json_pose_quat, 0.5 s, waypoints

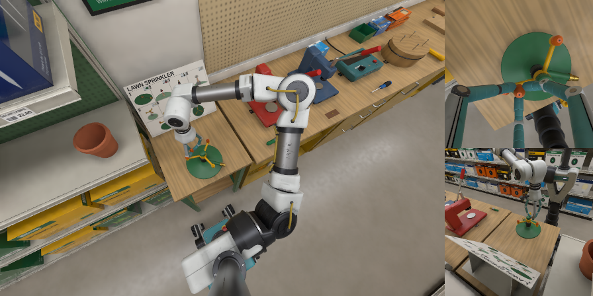R 462 -71 153, 1 0 -100, -88 -48 -1, 12, tips 0 -11 199, 11 7 199, -11 6 199. Camera 94 -35 907, 37 -20 -91, -48 -88 0
{"arm": {"position": [0.462, -0.071, 0.153], "rotation": [0.004, -0.861, 0.509, -0.003], "gripper": 0.012, "thumb": [0.000, -0.011, 0.199], "index": [0.011, 0.007, 0.199], "middle": [-0.011, 0.006, 0.199]}}

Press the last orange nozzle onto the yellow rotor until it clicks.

{"arm": {"position": [0.367, -0.132, 0.130], "rotation": [-0.007, -0.861, 0.509, -0.001], "gripper": 0.000, "thumb": [0.000, -0.002, 0.196], "index": [-0.002, 0.002, 0.194], "middle": [0.003, -0.002, 0.193]}}
